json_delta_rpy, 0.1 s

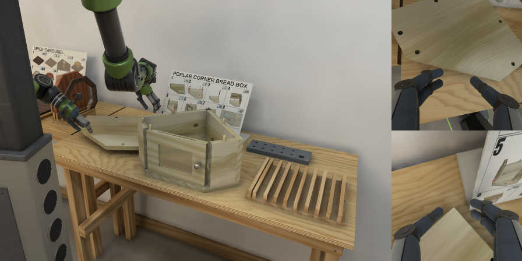R 685 -192 88, 26 -23 -94, -51 -86 7, 50, tips 0 -34 146, 12 33 146, -12 33 147. L 419 26 82, 39 -31 -87, -51 -86 8, 50, tips 0 34 146, 12 -33 146, -12 -33 147. Base. Camera -764 -568 654, 90 10 -42, 12 -99 2

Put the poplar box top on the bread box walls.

{"right": {"position": {"x": 0.1, "y": 0.1, "z": -1.4}}, "left": {"position": {"x": 0.0, "y": 0.1, "z": -1.3}, "grip": 0.40}}
